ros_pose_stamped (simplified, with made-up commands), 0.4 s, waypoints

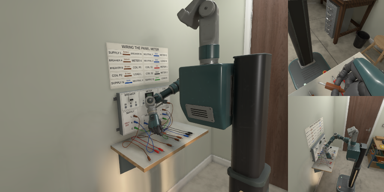R 375 -58 90, -22 -34 -91, -56 81 -17, 1, tips 18 35 106, 18 56 108, 6 45 62, -10 42 56, -22 41 51. Base. Camera -235 580 474, 76 -63 -15, -64 -76 -6
pose: {position: {x: 0.3752, y: -0.0576, z: 0.0895}, orientation: {x: 0.274, y: -0.939, z: 0.137, w: 0.159}}
gripper: {position: 0.0008}
thumb: {thumb_x: 0.0179, thumb_y: 0.0349, thumb_z: 0.1064}
index: {index_x: 0.0185, index_y: 0.0562, index_z: 0.1084}
middle: {middle_x: 0.0061, middle_y: 0.0452, middle_z: 0.0624}
ring: {ring_x: -0.0102, ring_y: 0.0422, ring_z: 0.0559}
little: {little_x: -0.0219, little_y: 0.0414, little_z: 0.0508}
base: {forward: 0.0000, left: 0.0000, turn_left: 0.000}

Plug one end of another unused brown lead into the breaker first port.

pose: {position: {x: 0.3817, y: -0.0500, z: 0.1395}, orientation: {x: 0.465, y: -0.861, z: 0.179, w: 0.103}}
gripper: {position: 0.0004}
thumb: {thumb_x: 0.0190, thumb_y: 0.0469, thumb_z: 0.1004}
index: {index_x: 0.0214, index_y: 0.0442, index_z: 0.1014}
middle: {middle_x: 0.0061, middle_y: 0.0454, middle_z: 0.0613}
ring: {ring_x: -0.0105, ring_y: 0.0425, ring_z: 0.0558}
little: {little_x: -0.0219, little_y: 0.0425, little_z: 0.0498}
base: {forward: -0.0001, left: 0.0000, turn_left: 0.000}
